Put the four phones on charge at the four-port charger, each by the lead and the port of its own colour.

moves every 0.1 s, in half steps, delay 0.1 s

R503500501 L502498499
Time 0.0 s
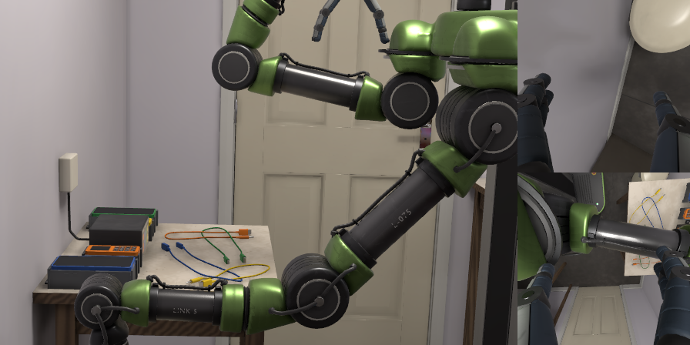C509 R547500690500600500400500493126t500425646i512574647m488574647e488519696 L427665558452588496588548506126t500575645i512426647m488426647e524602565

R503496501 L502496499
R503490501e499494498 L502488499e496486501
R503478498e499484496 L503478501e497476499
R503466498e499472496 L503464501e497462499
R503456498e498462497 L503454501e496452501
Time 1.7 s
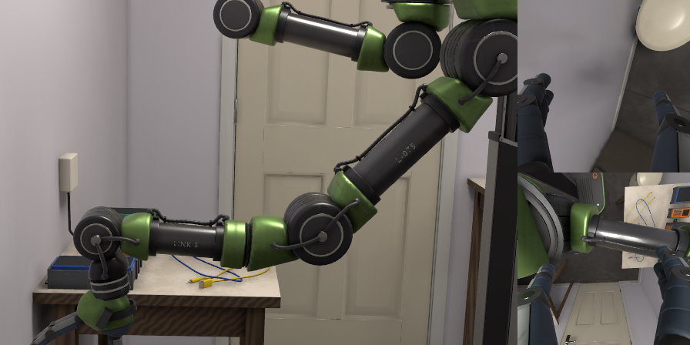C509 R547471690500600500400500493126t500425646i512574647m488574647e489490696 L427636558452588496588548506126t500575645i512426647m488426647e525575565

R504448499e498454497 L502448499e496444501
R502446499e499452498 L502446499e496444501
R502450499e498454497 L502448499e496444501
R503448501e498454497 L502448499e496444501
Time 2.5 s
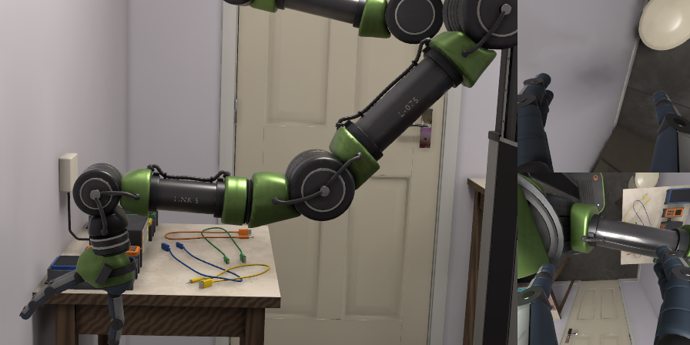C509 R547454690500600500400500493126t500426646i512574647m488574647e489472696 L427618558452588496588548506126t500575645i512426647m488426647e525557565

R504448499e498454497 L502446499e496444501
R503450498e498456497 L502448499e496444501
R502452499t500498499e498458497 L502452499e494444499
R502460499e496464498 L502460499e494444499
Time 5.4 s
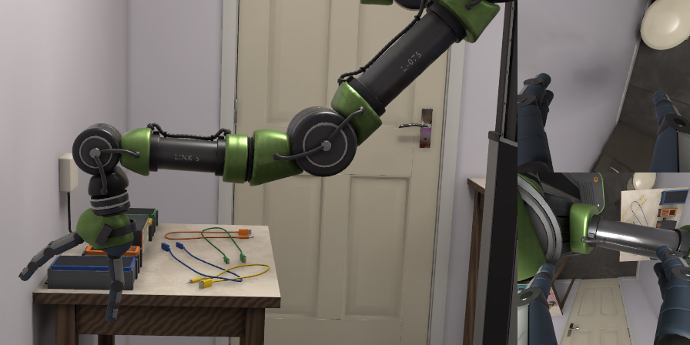C509 R547439690500600500400500493126t500425645i512573647m488573647e488457696 L427604558452588497588548506126t500575645i512426647m488426647e524541565

R443424512488496436500t500513501i500489500m500489500 L511486466499534510500t500488500i500512500m500512500
R423412515483496417500t500512500i500490499m500490499 L517484457498544511500t500489500i500511500m500511500
R428418515482498404500t500511500i500490500m500490500 L525480447496552512500t500489500i500511500m500511500
R446428510481498400500t500505500i500499500m500499500 L532478447493554512500t500489500i500511500m500511500
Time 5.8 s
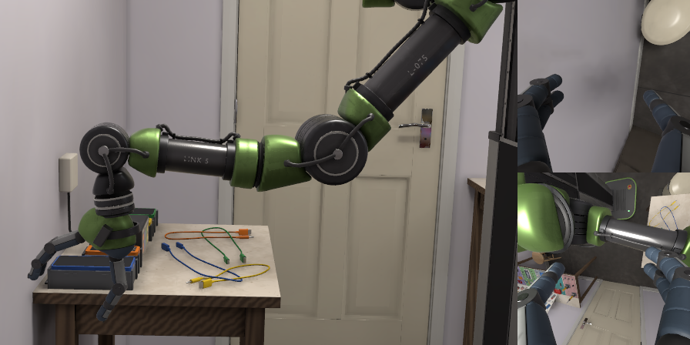C509 R538426692538592493408537490101t500441646i512559647m488559647e488464696 L428601553448585506584552489102t500560646i512441647m488441647e528544563

R466426503480500398500t500511501i500492501m500492501 L543476445492554510500t500489500i500511500m500511500
R474414498480502398500t500502500i500497500m500497500 L550478445491554508500t500489498i500511497m500511497
R468402495480506398500t500502499 L557478445490556507500t500489494i500511493m500511493
R453396495480508398500t500499499i500501499m500501499 L563478443487556506500t500488488i500513487m500513487
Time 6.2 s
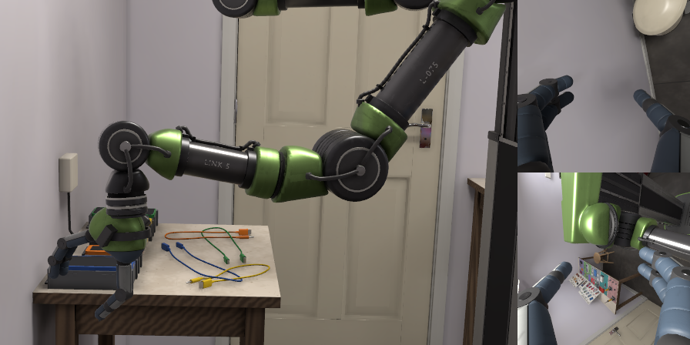C509 R532412692583553484444581483087t500449646i512553647m488553647e488480696 L435598544447583519573556461074t500546645i512455645m488455645e535549559

R429400495482510397500t500516499i500488500m500488500 L569480444485554503500t500488486i500512487m500512487
R406410496482510397500t500501500i500498500m500498500 L576480444484554501500t500489490i500510491m500510491
R387426494482514397500t500497500 L581480445483554497500t500493498i500504499m500504499
R378442490482518397500 L588480444482554495500t500499498i500500499m500500499
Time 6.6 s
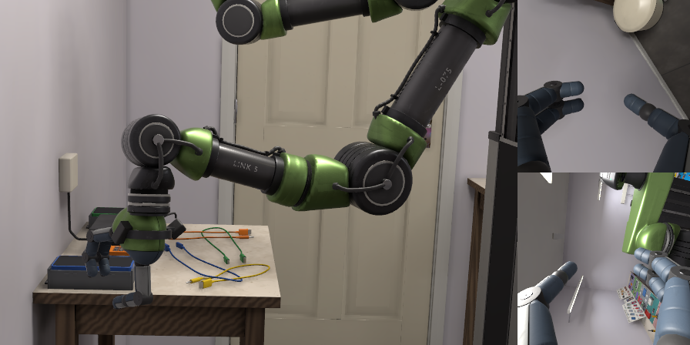C509 R520394691597495477499597474076t500454646i512548647m488548647e490494696 L447594535453584529555553435044t500532631i512470632m488470632e543553556

R373464486484524397500 L595482444481552493500t500499499i500502499m500502499
R369484484484528397500 L601482442480552492500t500500498i500501498m500501498
R364510483488532400500 L605480442479552490500t500496498i500503498m500503498
R357534485490532399500 L610478441478552486500t500499499i500501499m500501499
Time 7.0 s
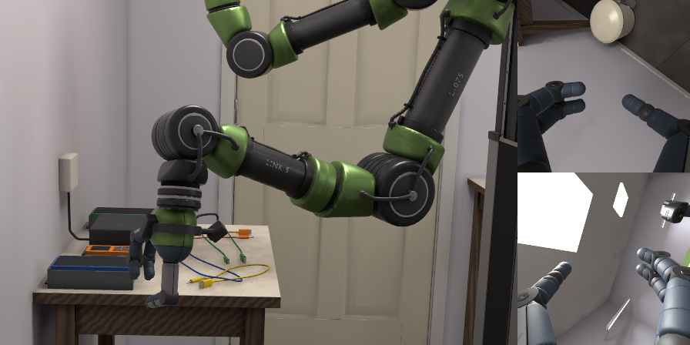C509 R496387689573439468548579461085t500449646i512551647m488551647e496512695 L463591525466589532533543416041t500530630i512471631m488471631e552557555

R347564491493534399500 L615478442477550484500
R337592498494534401500 L618476443478548481500
R336622504495532402500 L621476443478548478500
R344648504496528404500 L620474446477546477500
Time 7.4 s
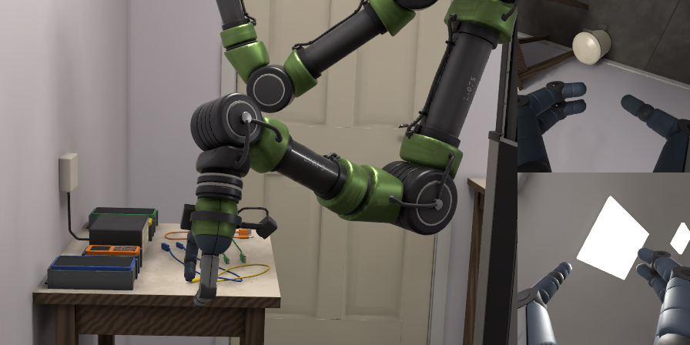C509 R468397687520410462575539446085t500448646i512551647m488551647e507530693 L483588515484595527510529405039t500529629i512472630m488472630e560560555

R357670499498524407500 L606476453481538479500
R374686495500520411500 L582480464483528482500
R394698489503518414500 L550488478491516489500
R411708485504516416500 L525492491496508493500
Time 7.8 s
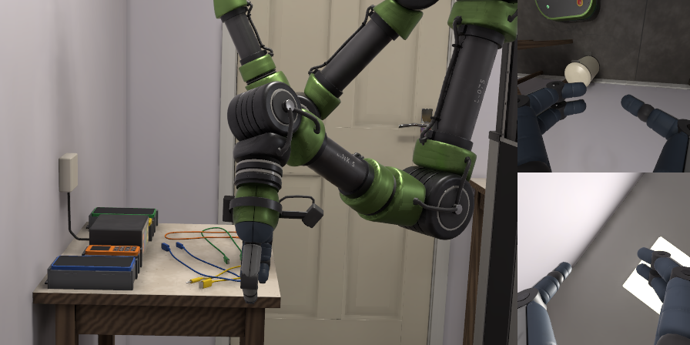C509 R442427687465413464576496435085t500448646i512551647m488551647e521544689 L500584507500598518492518402039t500529629i512472630m488472630e567562556

R427716481507514416500
R442720478509514417500
R458722477512512417500
R472722476513510419500
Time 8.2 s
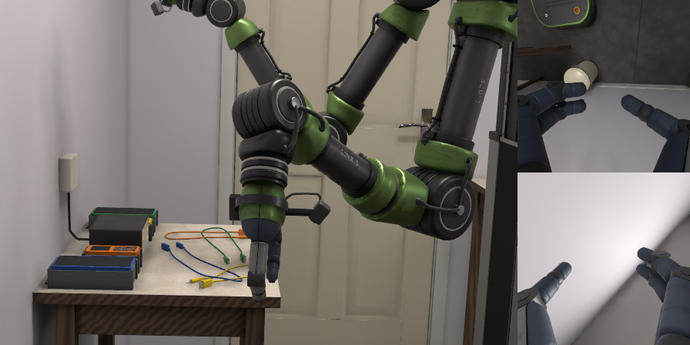C509 R428465684425443466560465428085t500448646i512551647m488551647e536554685 L501583506502598517490518402039t500529629i512472630m488472630e568562557

R484722470516508420500
R493722461519504420500
R503722455520502422500
R512722449521498423500
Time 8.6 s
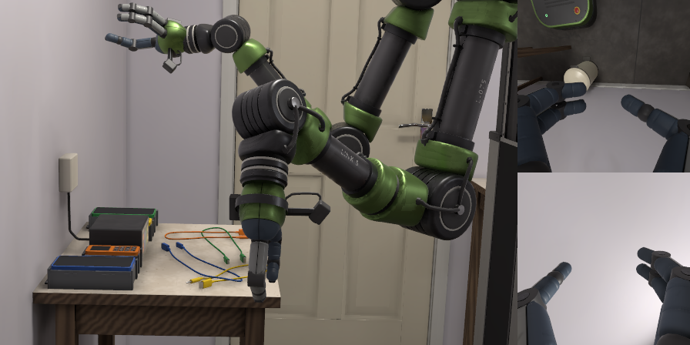C509 R425504678407486467535449422085t500448646i512551647m488551647e547560682 L502583506502598517490518402039t500529629i512472630m488472630e568562556

R527720443522494425500
R539716440522492425500
R556710441525490426500
R570708439526488425500
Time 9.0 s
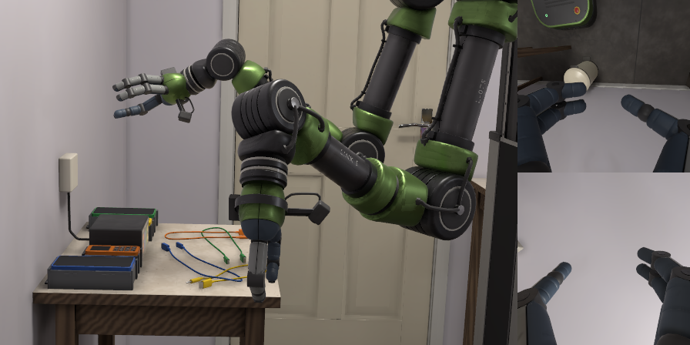C509 R429543669412532465515448416085t500448646i512551647m488551647e554562679 L501584506502598518490518402039t500529629i512472630m488472630e567562556

R585702440529486425500
R598696442529486425500
R611688443534484422500
R617678438538482420500
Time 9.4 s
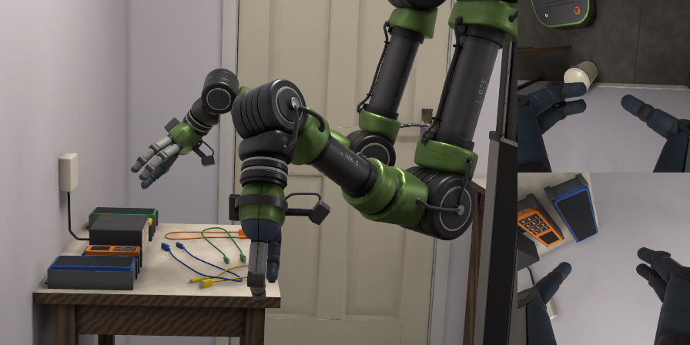C509 R444579658437571468501460408085t500448646i512551647m488551647e558563676 L501583506502598518490518402039t500529629i512472630m488472630e567562556

R611656425545478417500
R595628412549474419500
R566584408548474432500
R543544416540478449500
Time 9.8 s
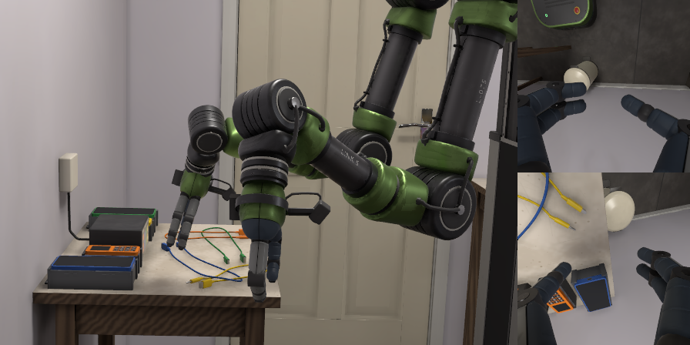C509 R463606645481597486500486401085t500448646i512551647m488551647e554562670 L502583506502598517490518402039t500529629i512472630m488472630e567562556

R521516445525486469500
R511504473
hold
hold
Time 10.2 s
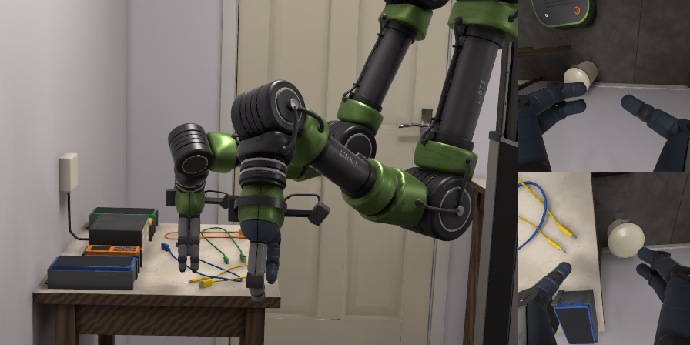C509 R467610636500600501507500400085t500448646i512551647m488551647e544556661 L501584506502598518490518402039t500529629i512472630m488472630e568562557

L502498503
hold
hold
hold
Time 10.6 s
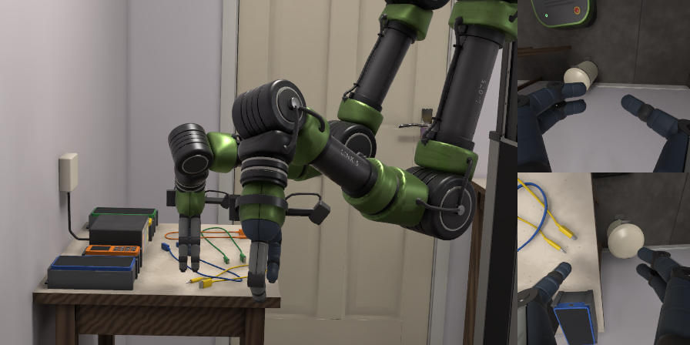C509 R467610637500600500507500400085t500448646i512551647m488551647e544556660 L501584506502598518490518402039t500529629i512472630m488472630e568562557

B501494499
B503483498
B505471497
B507460497
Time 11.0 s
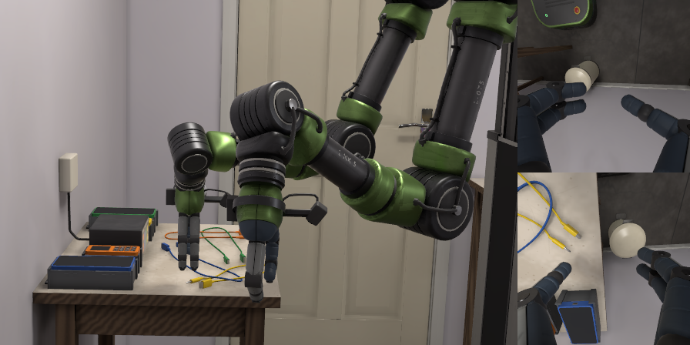C509 R466610640500600501507501400085t500448646i512551647m488551647e544556664 L500584509502598518490518402039t500529629i512472630m488472630e567562560

B508450495
B509443494
B510438494
B511436494
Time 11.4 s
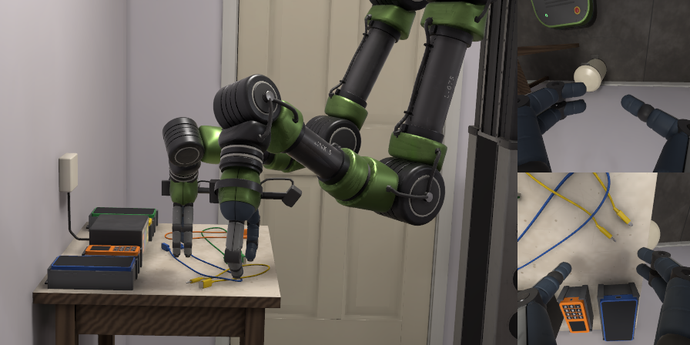C509 R461610666500600500505500400085t500448646i512551647m488551647e540556685 L493583535502598517488518402039t500529629i512472630m488472630e561562580

B511436494
B510438494
B510442494
B509448495
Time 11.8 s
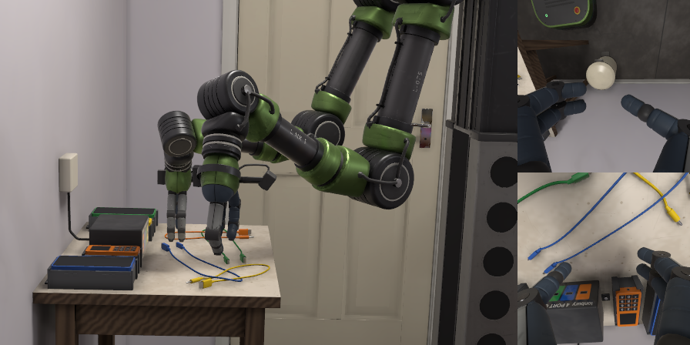C509 R455610695500600500504500400085t500448646i512551647m488551647e534556713 L485584563503598517486518403039t500529629i512472630m488472630e554562608

B507456496
B505466497
R504496495 B504478497
B502490499
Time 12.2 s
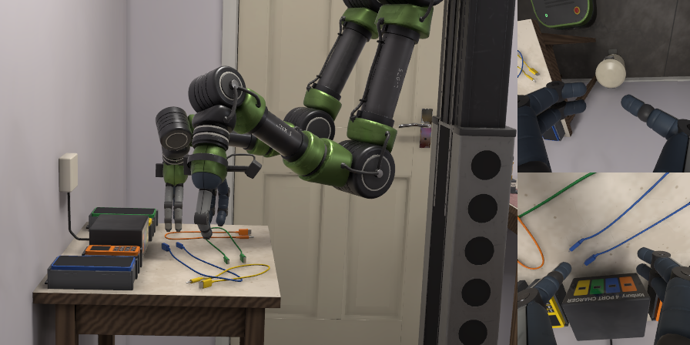C509 R452610715500600499502499400085t500448646i512551647m488551647e531556733 L480583583503599517485517403039t500529629i512472630m488472630e549562628

hold
hold
hold
hold
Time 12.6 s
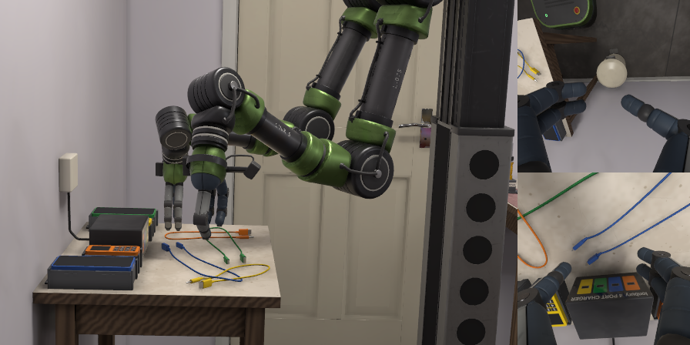C509 R452610714500600500502500400085t500448646i512551647m488551647e530556735 L480584582503598518485518403039t500529629i512472630m488472630e548562630

hold
hold
hold
hold
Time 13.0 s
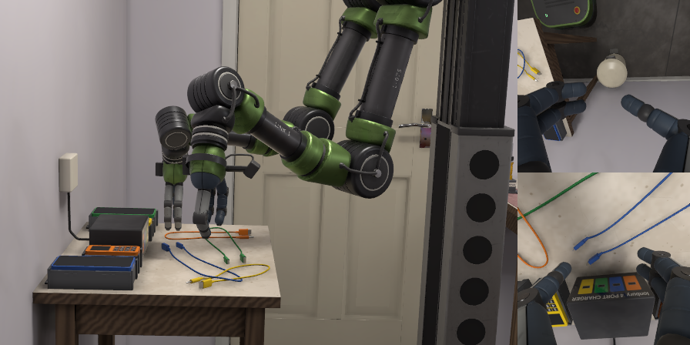C509 R452610715500600500502500400085t500448646i512551647m488551647e530556735 L480583583503598517485518403039t500529629i512472630m488472630e548562630

hold
hold
hold
hold
